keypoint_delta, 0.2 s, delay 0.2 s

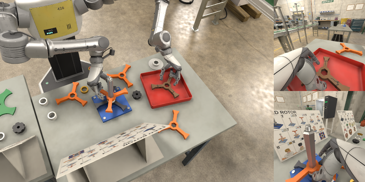R -94 891 583, 47 84 -29, -52 0 -85, 38, tips 12 12 134, 16 85 136, 7 48 75, -11 45 67. L 235 959 717, -21 84 -50, -92 0 39, 42, tips 12 -10 134, 16 -88 135, 7 -48 76, -11 -43 68. Base. Camera 997, 5 83 56, 100 -6 0

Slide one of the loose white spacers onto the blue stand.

R419483485499500529526501527t500504500i500500500m501499504r500498504 L477462498509516539487510519t500496500i500500500m500500504r500500502 B500500500
